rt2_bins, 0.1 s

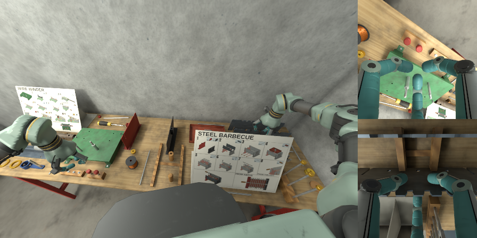R 484 -589 918, 0 0 -100, -71 -70 0, 40, tips 0 -28 147, 25 14 147, -24 14 147. L 419 392 987, -1 0 -100, -74 67 0, 17, tips 0 17 133, 14 -9 133, -15 -8 133. Base. Camera 105 -14 1522, 68 -11 -72, -16 -99 0

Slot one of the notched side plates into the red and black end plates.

0 128 129 128 128 128 128 182 128 128 128 128 128 128 128 128 128 128 128 128 128 128 128 224 128 128 128 128 128 128 128 128 128 128 128 128
